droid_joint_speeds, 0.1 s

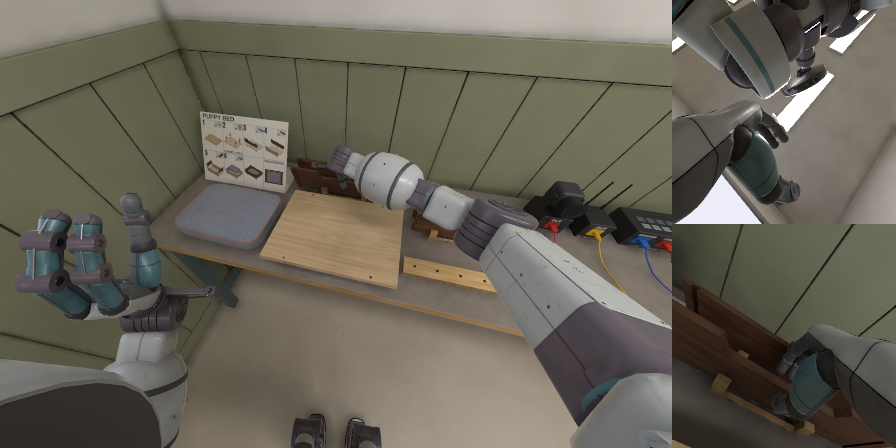R joints 74 14 -77 68 19 -67 73, 892 32 910, 17 -3 -99, 97 -16 17, 35, tips 22 30 153, 34 85 155, 9 86 154. L joints -16 12 20 140 6 69 -1, 279 284 1332, 54 -10 84, 82 29 -49, 69, tips 21 -13 153, 34 -103 154, 9 -103 154. Torso joints 550. Base. Head 5 50. Camera 130 7 1526, 64 6 -77, 9 -100 0

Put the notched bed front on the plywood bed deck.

[-0.04, -0.02, 0.00, -0.06, -0.04, 0.05, 0.01, 0.78, 0.000, 0.000, 0.000, 0.000, -0.011, 0.000, 0.000, 0.000, 0.000, 0.01, 0.00, 0.00, 0.00, 0.00, 0.00, 0.00, 0.42, 0.000, 0.000, 0.000, 0.000, 0.000, 0.000, 0.000, 0.000, 0.000, 0.000, 0.000, 0.000, 0.00, 0.00, 0.00]
